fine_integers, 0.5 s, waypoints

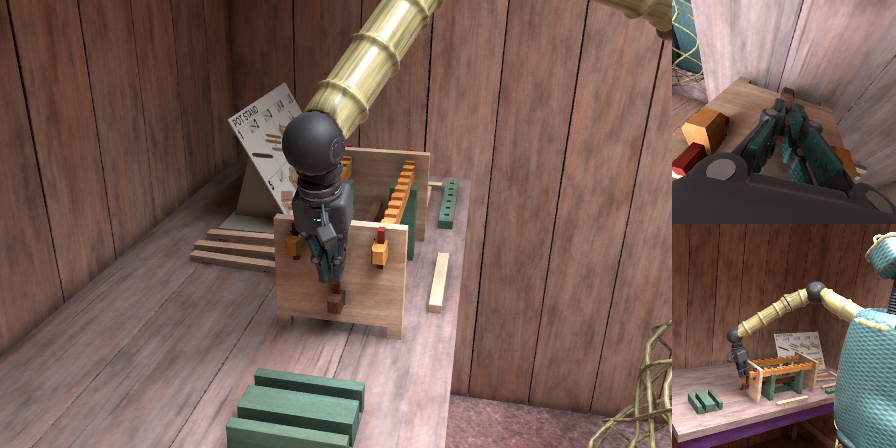R 761 155 147, -6 -29 -95, 100 -6 -4, 9. Base. Camera 610 1066 621, 14 -91 -40, -99 -16 0
76116,15546,14706,21383,20237,-3719,888,0,0,0

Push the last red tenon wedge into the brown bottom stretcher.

75742,15503,14197,21260,19967,-3133,4,-3,3,0
